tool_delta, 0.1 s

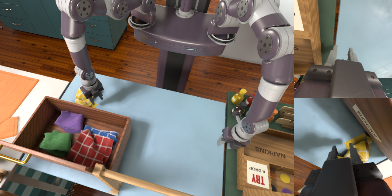R -257 801 511, 0 100 -1, -78 0 -63, 40. L 361 789 268, -9 100 2, -96 -10 27, 36. Base. Camera 1657, 1 84 55, 100 -1 0

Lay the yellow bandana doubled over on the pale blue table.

R500503502500500494496 L500500500 B500500500
